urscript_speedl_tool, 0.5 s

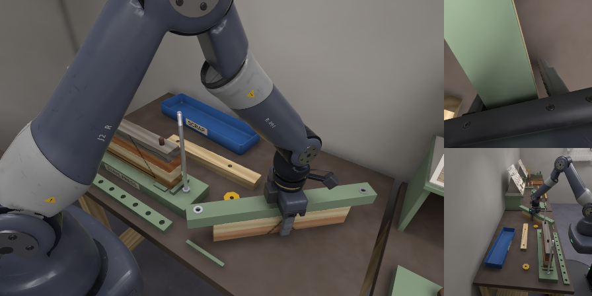R 146 538 412, 1 100 0, 18 0 -98, 58. Base. Camera 1363, 1 62 78, 100 -2 0

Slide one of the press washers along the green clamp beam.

speedl(in_tool([0.003, -0.001, -0.105, 0.00, 0.00, 0.00]), a=5)
rq_move(121)
set_base([0.000, 0.000, 0.000])
